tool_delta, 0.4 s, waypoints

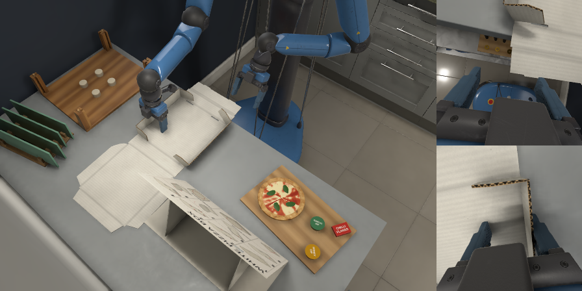R -245 1093 843, -4 100 -1, -78 -3 62, 66. L 92 1066 940, -33 87 -37, -77 -2 64, 94. Base. Camera 1109, -1 83 56, 100 1 0

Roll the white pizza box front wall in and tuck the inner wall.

R500502511497501501499 L489501506501500502499
